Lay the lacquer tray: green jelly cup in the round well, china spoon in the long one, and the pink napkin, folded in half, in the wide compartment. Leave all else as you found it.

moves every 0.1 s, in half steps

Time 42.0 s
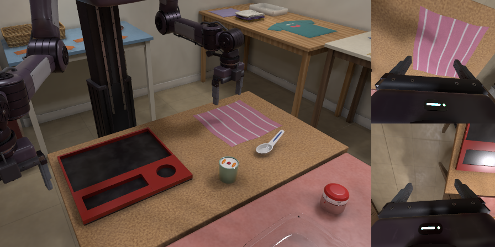C533 R409621369500600500576500566110e401573460 L533633506500600500576500566110e477580577

R501498503500500500474 L501500503
R508504506498496499500
R522514509496492496500
R542530514492484489500
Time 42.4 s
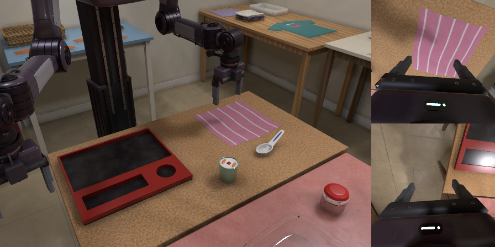C533 R411623370501600499574500568097e402574461 L534633506500600500576500566110e478580577

R563544521488476485500
R572552525484472483500
R575554524483470480500
R563546521486474484500
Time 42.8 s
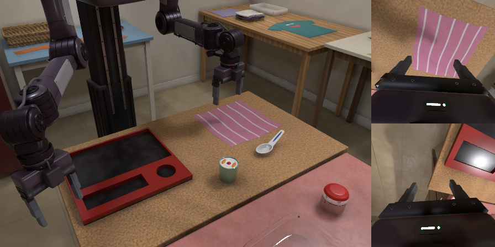C533 R428635375518598489556499583084e411576471 L534633506500600500575500566110e478580577

R546532516490482488500
R524518510495490493500
R509504505
hold
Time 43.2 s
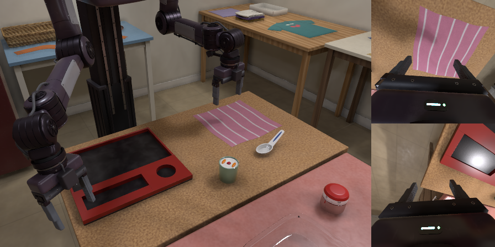C533 R433639376522597487550500587084e414577474 L534633506500600500576500566110e478580577

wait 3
L499498502
R498496504
hold
hold
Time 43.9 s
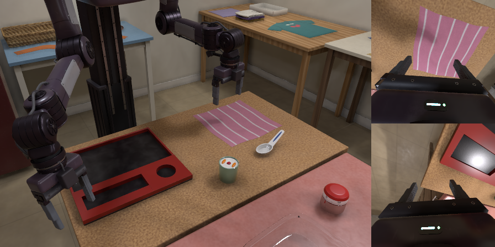C533 R433639377522597487550500587084e414577474 L534633506500600500575500566110e478580577

hold
B500503502
B501512509
B501525517
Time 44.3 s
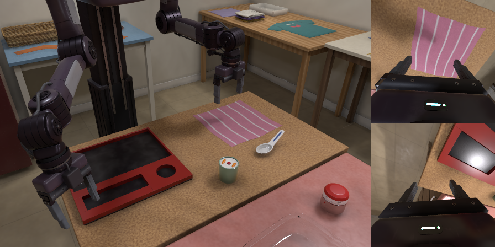C533 R437639378523597488549499587084e417577475 L536633509501600501574499567110e479580579

B501536524
B501545531
B501552536
B501557539
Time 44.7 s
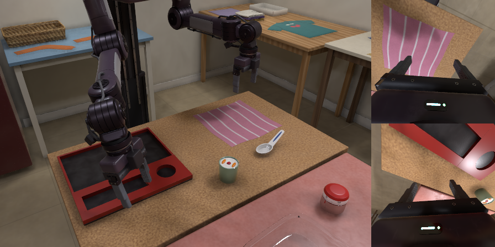C533 R466639392524597489541500591084e438577487 L553633531500600500568500573110e490580595

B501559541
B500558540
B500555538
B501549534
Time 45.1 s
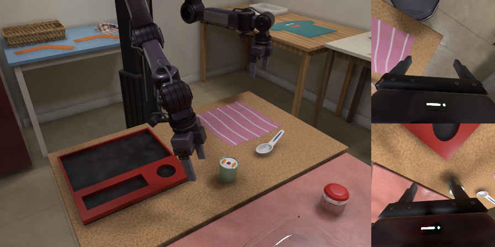C533 R508638418525597493528500596084e464577506 L575633567500600500558500582110e502580620

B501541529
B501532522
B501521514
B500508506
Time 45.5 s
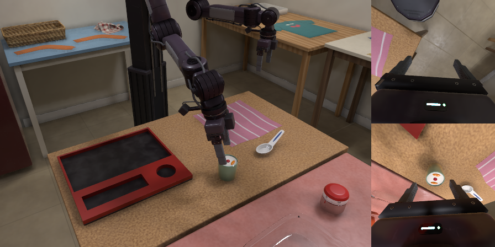C533 R525638431525597494522501597084e478577518 L583633584500600500553500585110e508580635

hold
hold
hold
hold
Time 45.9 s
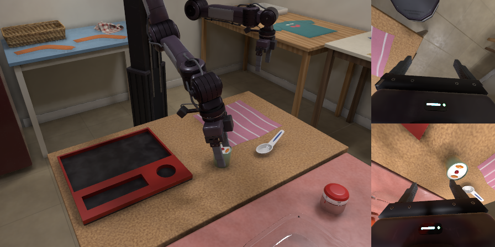C533 R523639429525597494522500597084e478577518 L582633583500600500553499585110e508580635

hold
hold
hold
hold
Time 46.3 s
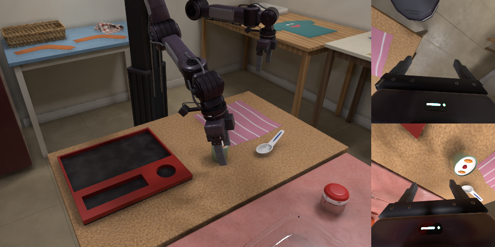C533 R524639430525597494522500597084e478577518 L583633583500600500553500585110e508580635

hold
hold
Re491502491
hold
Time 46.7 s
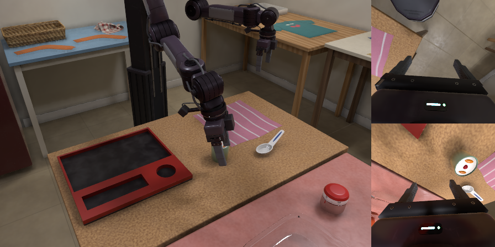C533 R524639430525597494522500597084e477577517 L582633583500600500553500585110e508580635

Re486500488
R499498511
R495498522
R495498545
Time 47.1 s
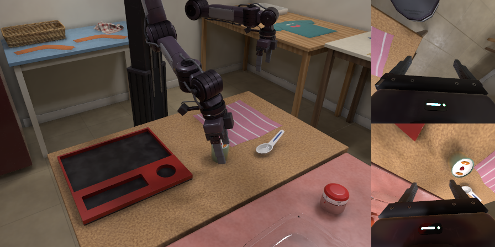C533 R524639433525597494522500597084e475578518 L582633583500600500553500585110e508580635

R493498563
R490500578500502500500
R490502582
R497520568e469506545
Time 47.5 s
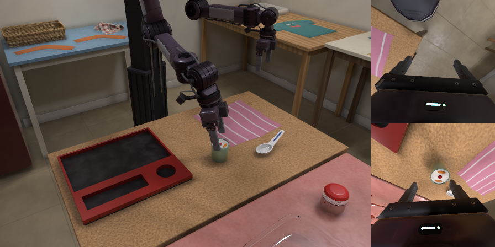C533 R522639448525597494523500597084e470580533 L582633583500600500553500585110e508580635

R505544543
R511558519
R512556504
R511546496
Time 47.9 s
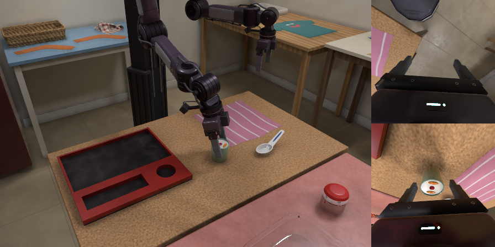C533 R525652453525597494523500597084e466580533 L582633583500600500553500585110e508580635

R507532499
R504516502
hold
hold
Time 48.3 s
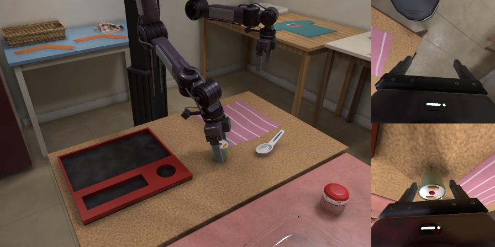C533 R525655453525597494523500597084e466580531 L582633583500600500553500585110e508580635

R499498502500500500460
R499500502500500500460
R500500500500500500460
hold
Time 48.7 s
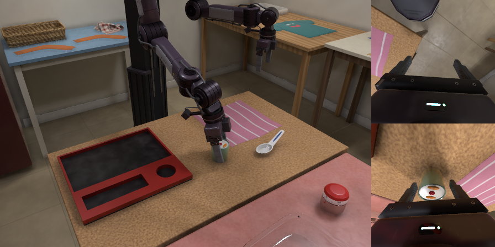C533 R526655453525597494523500597084e466580531 L582633583500600500553500585110e508580635

hold
R499498502500500500460
R499498502500500500460
R499498502498500499490
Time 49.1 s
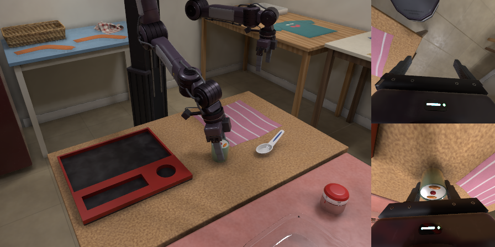C533 R526655453525597494523500597057e466580531 L582633583500600500553500585110e508580635

R499498502498500499490
R499498502500500500490
hold
hold
hold
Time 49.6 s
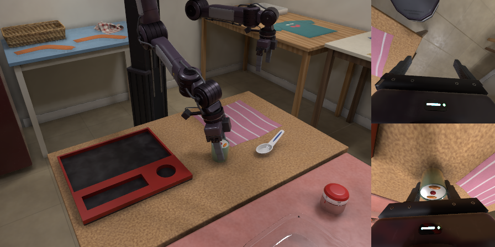C533 R526655453525597494523500597057e466580531 L582633583500600500553500585110e508580635

hold
R499484502
R497468501
R486450497
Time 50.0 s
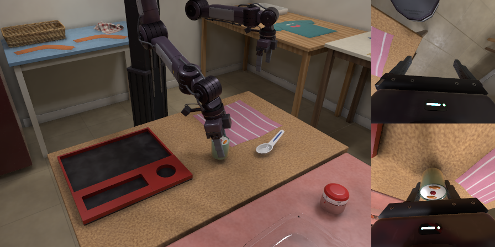C533 R525651453525597494523500597057e466580532 L582633583500600500553500585110e508580635

R470442489
R445460477500498500500
R423484466500496500500
R413496458
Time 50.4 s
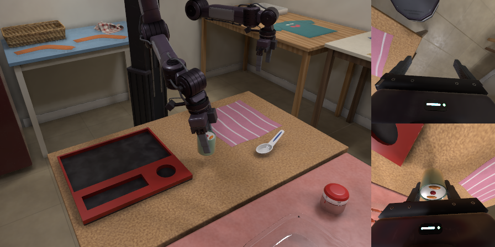C533 R514644448525597494522500598057e467580534 L582633583500600500553500585110e508580635

R412498458500498500500
R411498459500496500500
R413496460
R418498463500498500500
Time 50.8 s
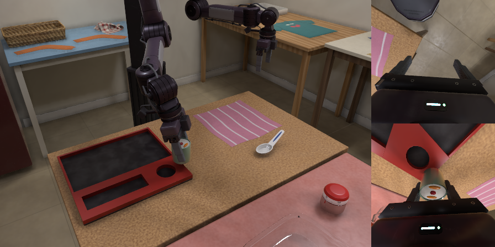C533 R492644437526596495520500598057e470580528 L582633583500600500553500585110e508580635

R425498467
R443496476499498502500
R462496486
R482496495
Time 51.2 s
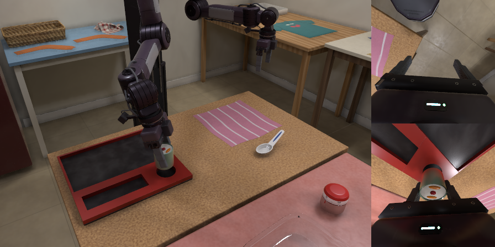C533 R481644432525597495518500598057e469579522 L582633583500600500553500585110e508580635

hold
hold
hold
R502512501
